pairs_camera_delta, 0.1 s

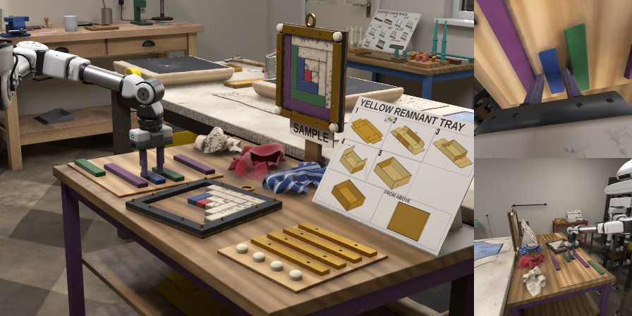R -237 34 2047, 0 96 29, 83 -16 53, 38. Base. Camera 642, 0 -96 -28

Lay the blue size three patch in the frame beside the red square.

position x=+1 y=+8 z=+2 rotation rx=+0.0 ry=+0.0 rz=-0.1
